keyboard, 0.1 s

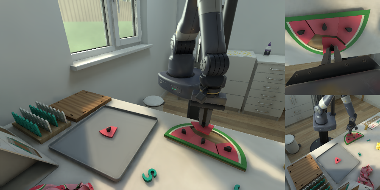R 225 350 463, 0 100 -1, -92 0 39, 12. Base. Camera 1209, -2 44 90, 100 4 0

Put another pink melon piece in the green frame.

> f3 x12
